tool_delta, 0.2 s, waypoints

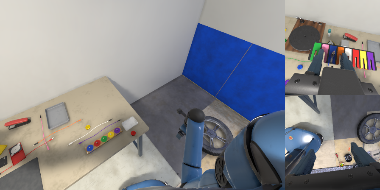R 258 743 331, 0 100 10, 74 -7 67, 94. L -950 554 103, -44 67 59, 80 0 60, 47. Base. Camera 923, 0 76 65, 100 0 0

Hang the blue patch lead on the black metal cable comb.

R500500500 L500500500 B500500500
